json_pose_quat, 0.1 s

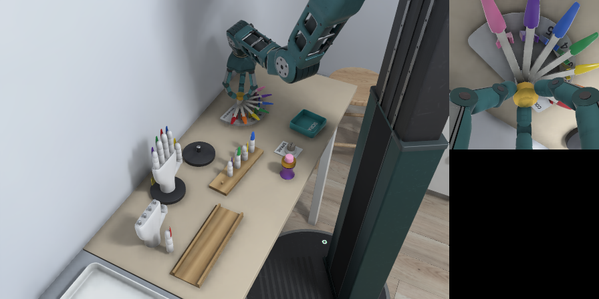R 243 -388 68, 4 14 -99, 25 96 14, 25, tips 0 -19 152, 19 11 152, -18 10 152. Base. Camera 395 846 997, -6 -72 -69, -100 8 0
{"arm": {"position": [0.243, -0.388, 0.068], "rotation": [0.010, 0.126, 0.990, 0.070], "gripper": 0.025, "thumb": [0.000, -0.019, 0.152], "index": [0.019, 0.011, 0.152], "middle": [-0.018, 0.010, 0.152]}, "base": [0.000, 0.000, 0.000]}

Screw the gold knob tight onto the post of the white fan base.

{"arm": {"position": [0.243, -0.386, 0.067], "rotation": [0.026, 0.349, 0.934, 0.066], "gripper": 0.010, "thumb": [0.000, -0.010, 0.149], "index": [0.008, 0.005, 0.147], "middle": [-0.007, 0.004, 0.147]}}
